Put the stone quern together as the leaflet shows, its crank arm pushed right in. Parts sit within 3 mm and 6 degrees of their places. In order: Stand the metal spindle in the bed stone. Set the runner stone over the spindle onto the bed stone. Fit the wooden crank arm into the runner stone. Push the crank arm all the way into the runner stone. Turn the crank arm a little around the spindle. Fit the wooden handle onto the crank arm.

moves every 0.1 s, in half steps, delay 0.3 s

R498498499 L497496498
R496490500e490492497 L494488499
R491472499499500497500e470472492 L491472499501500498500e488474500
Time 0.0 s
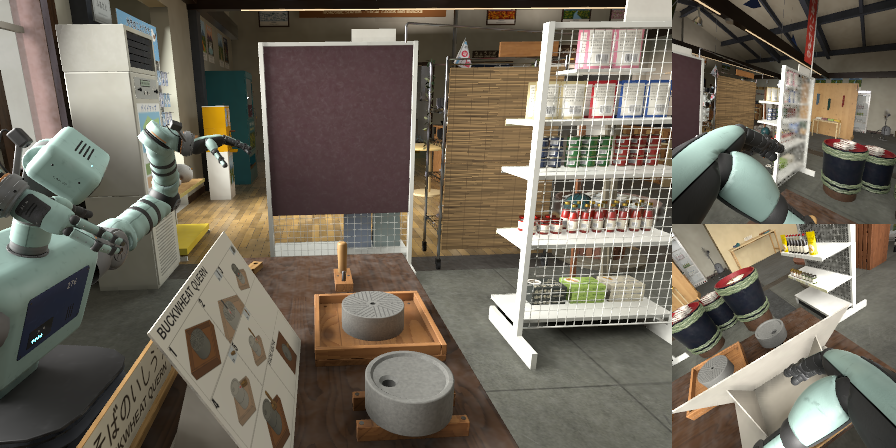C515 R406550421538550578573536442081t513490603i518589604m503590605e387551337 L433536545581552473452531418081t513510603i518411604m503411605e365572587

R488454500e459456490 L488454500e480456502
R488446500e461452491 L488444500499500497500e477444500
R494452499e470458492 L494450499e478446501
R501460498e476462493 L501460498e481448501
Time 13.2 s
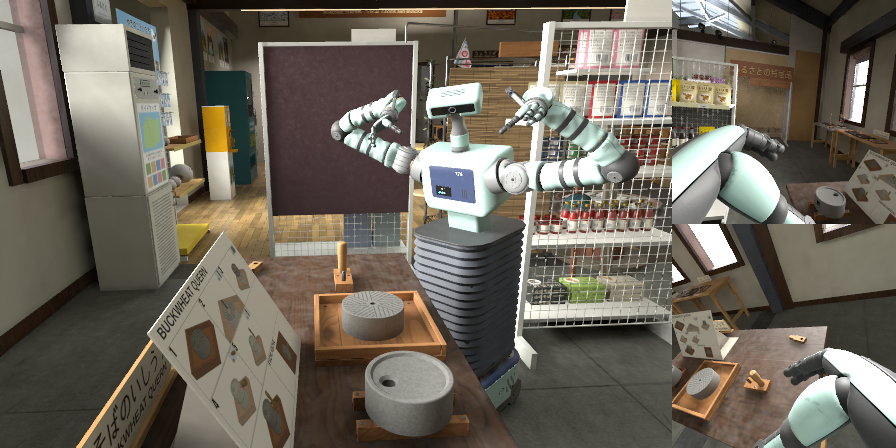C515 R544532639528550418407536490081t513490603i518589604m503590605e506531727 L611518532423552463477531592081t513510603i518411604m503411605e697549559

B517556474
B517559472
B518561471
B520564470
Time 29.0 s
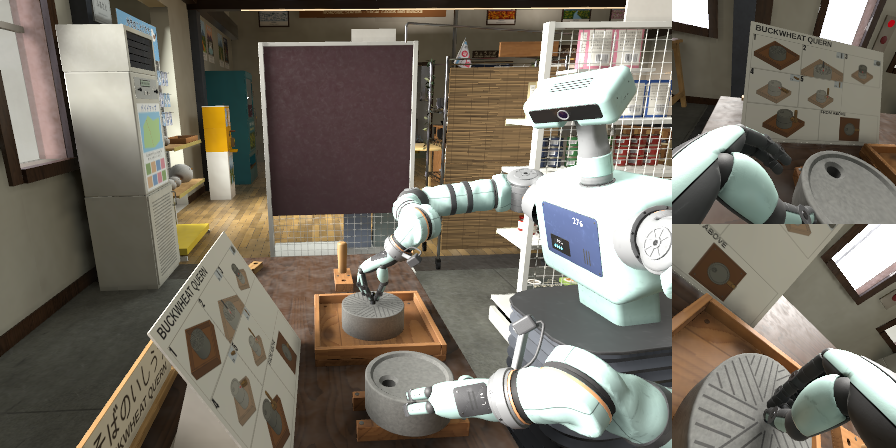C515 R519610484500600505403499526000t513531604i517541604m503548606e553571550 L532602386487558581597492521046t512490604i518431605m504432605e629601367

hold
hold
R502498504
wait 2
Rt498506498m501493497 L502506501
Rt499502499m500498499 L502516501502500501500
R502496504t500499500i500501500m500501500 L499518502
R502494504t500499500i500502500m500501500 L499514502
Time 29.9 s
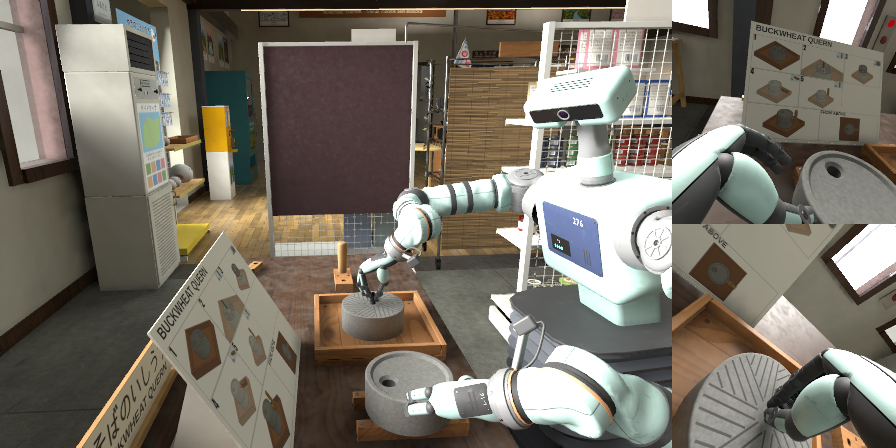C515 R519610484500600505403499526000t513531604i517541604m503548606e553571550 L532603386487558581597492521046t512490604i518431605m504432605e629601367

R502478504t500498500i500503500m500502500 L502506501
R504462498496500502500t500498500i500504500m500502500 L503500502
R511462469479498504500t500494500i500508501m500506500
R517474438459496504500t500488500i500516501m500510499
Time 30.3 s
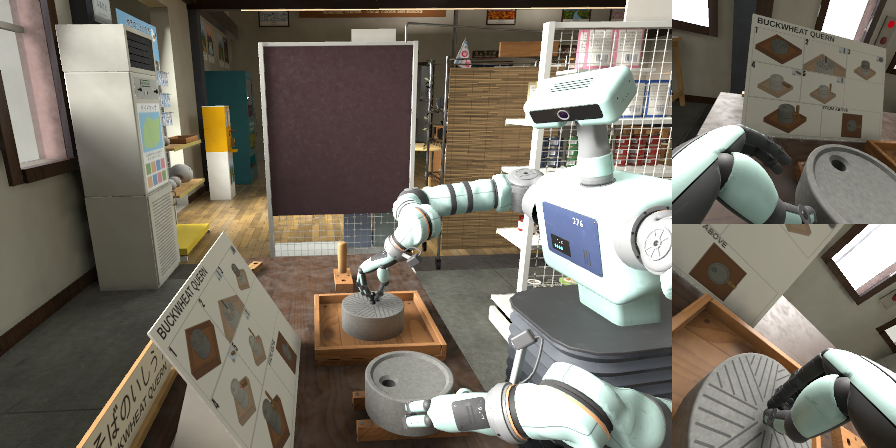C515 R519609484500600505403499526004t513529604i517542604m502550606e553570550 L532607385487557581597492521046t512490604i518431605m504432605e630603368

R521492415445494507500t500483500i500520501m501515499
R523504405437492510500t500485501i501519501m501514500
R524510398432492509500t500491500i501512500
R526512399433492507500t500496500
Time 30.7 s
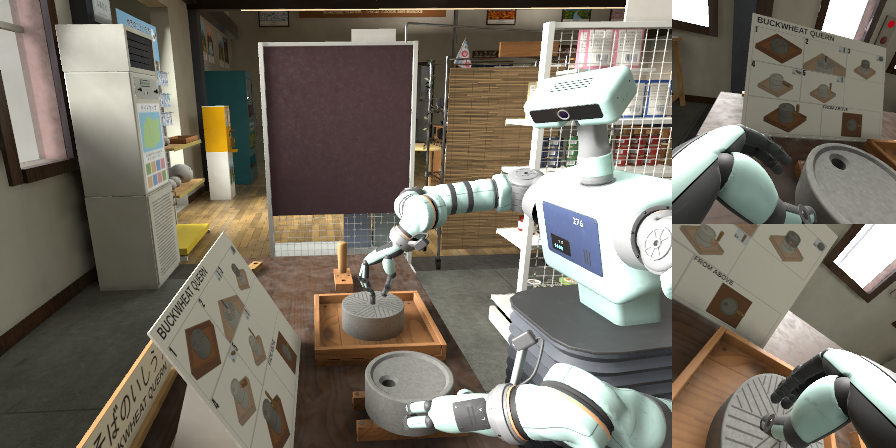C515 R522604471497598478403502524026t513519604i517556605m503559605e553573549 L532607385487557581597492521046t512490604i518431605m504432605e630604369

R526510404435492508500
R522510414440494507500
R517508436455496506500
R511504460472496505500
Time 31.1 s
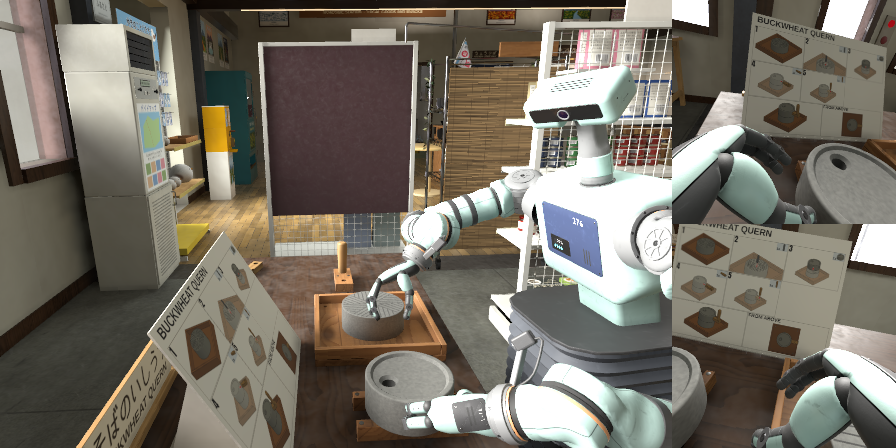C515 R527606450496579439402507516045t513510604i518568605m503568605e556586546 L532607385487557581597492521046t512490604i518431605m504432605e630604368

R508500482485498503500
R505498496
hold
hold
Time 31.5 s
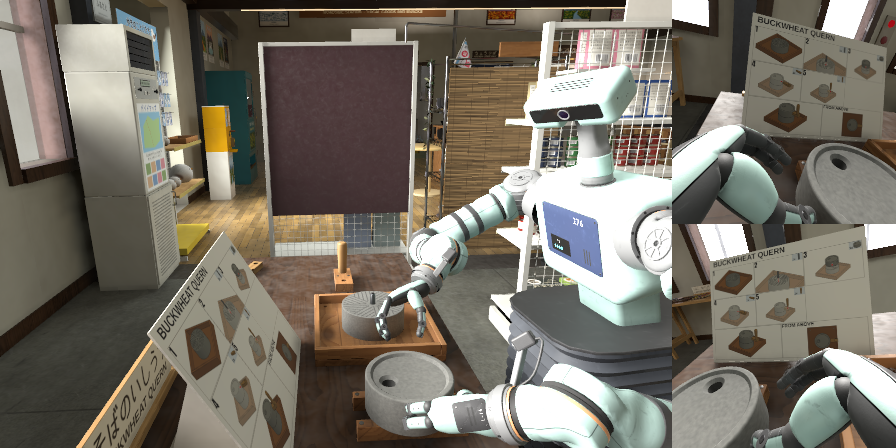C515 R530607436496559419401508511046t513510604i518568605m503569606e561597541 L532607385487557581597492521046t512490604i518431605m504432605e630604368

hold
hold
L502496504
hold
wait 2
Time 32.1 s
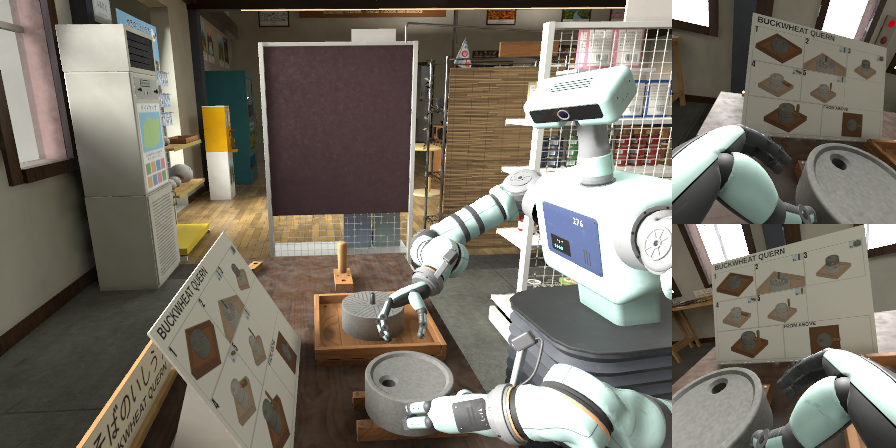C515 R530607436495557418401508511046t513510604i518568605m503569606e562598541 L532607385487557581597492521046t512490604i518431605m504432605e630604368

Lm500512500
Lm500516499
Lm500522491
Lm501521489
Lm501519487
